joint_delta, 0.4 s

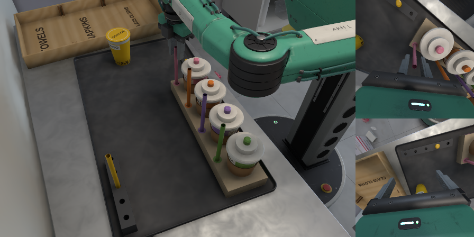R joints 84 79 -84 124 -91 91 -132, 447 -395 955, 0 0 -100, 6 100 0, 109. L joints 88 -3 -93 87 88 -87 112, 497 -160 925, 0 0 -100, -38 93 0, 28. Torso joints 607. Camera 764 569 1516, -23 -61 -76, -94 35 -1

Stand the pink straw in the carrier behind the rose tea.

L503500503500503497500501
